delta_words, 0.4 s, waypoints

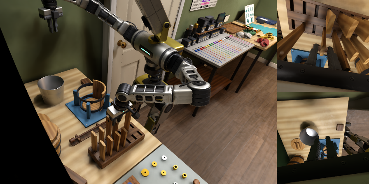R -414 473 1061, 0 100 0, 58 0 81, 16. L -10 703 633, -11 99 13, -72 1 -69, 25. Base. Camera 864, 9 62 78, 99 -14 0

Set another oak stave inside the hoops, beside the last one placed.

R right 0 L down 8 tipaway 0 B500500500
